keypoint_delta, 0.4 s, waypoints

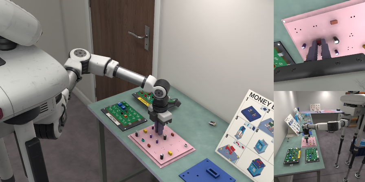R 106 924 1142, 0 100 0, 57 0 -82, 12. Base. Camera 953, 0 53 85, 100 -1 0

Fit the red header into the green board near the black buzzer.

R464468526508500492494501512 B500500500
